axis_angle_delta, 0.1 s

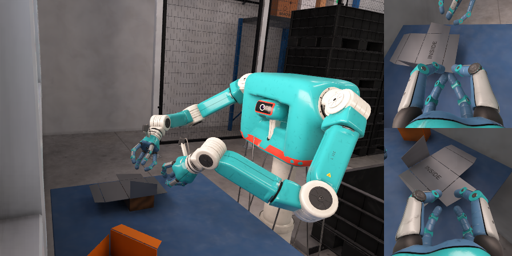R 578 -98 88, 49 64 -59, 28 -76 -59, 37, tips 0 -24 123, 25 0 123, 0 26 123, -27 0 124. L 519 97 107, 33 -70 -64, -61 -67 43, 11, tips 0 18 121, 17 0 120, 0 -7 121, -6 0 121. Base. Camera 771 946 500, -34 -91 -24, -94 33 7

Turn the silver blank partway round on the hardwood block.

right position: -0.4 -1.6 -1.5; rotation: 0.60 -0.55 0.58 6.1; gripper: 3.6; thumb: 0.0 0.0 0.0; index: 0.0 0.0 0.0; middle: 0.0 -0.1 0.0; ring: 0.2 0.0 0.0
left position: -2.7 -0.8 -1.4; rotation: -0.60 0.39 0.70 3.6; gripper: 1.3; thumb: 0.0 0.1 0.2; index: 0.1 0.0 0.3; middle: 0.0 -0.1 0.2; ring: -0.2 0.0 0.3
base: 0.0 0.0 0.0
